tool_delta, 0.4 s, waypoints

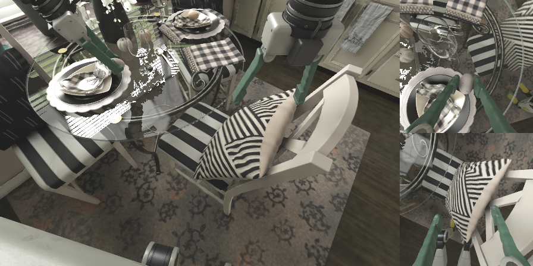R 152 283 269, 0 100 0, 100 0 1, 124. L -255 324 446, 29 94 19, 45 4 -89, 36. Camera 432, 0 85 53, 100 0 0

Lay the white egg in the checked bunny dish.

R500500500 L416447493497495500495
